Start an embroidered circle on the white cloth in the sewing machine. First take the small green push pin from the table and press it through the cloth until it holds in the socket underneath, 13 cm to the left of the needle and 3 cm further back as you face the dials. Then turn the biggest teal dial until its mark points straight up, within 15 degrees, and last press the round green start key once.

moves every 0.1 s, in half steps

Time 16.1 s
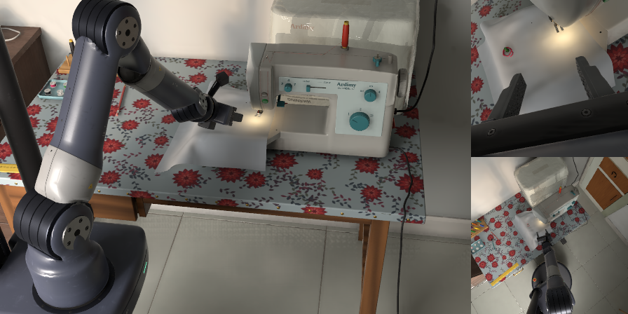C540 R485737570533561572589505455066e437630492

R587490439522490491500
R591496449522490491500
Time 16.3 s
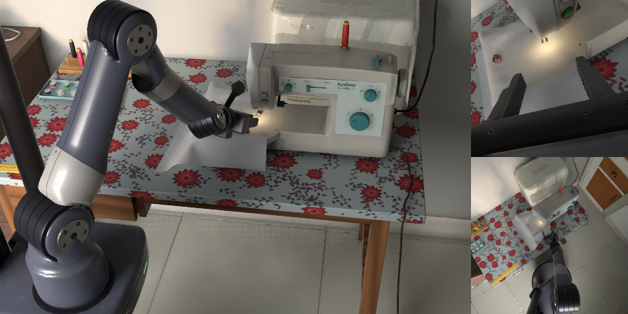C540 R495736564531553579591506459066e445631488

R595498456521490490500
R598498461521490490500
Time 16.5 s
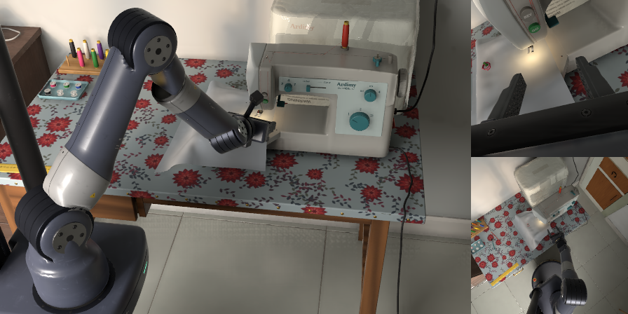C540 R506736560530546584593506464066e453635485

R600500466522492491500
R601504473522492491500
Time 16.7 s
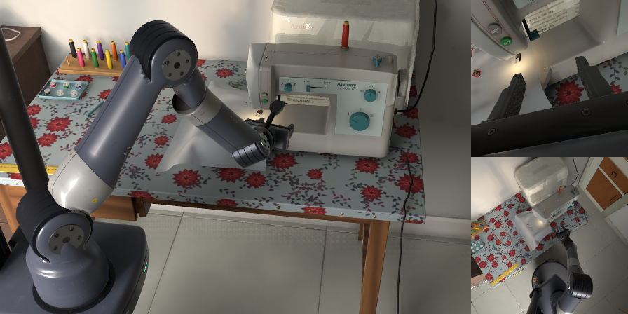C540 R517736557528537588594506467066e462640483

R603506477521490490500
R603508480522490488500
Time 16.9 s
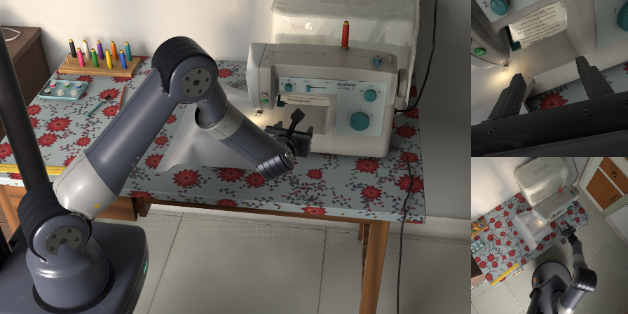C540 R529737554526529592596505472066e470647480

R603508483524492490500
R600508485522492491500
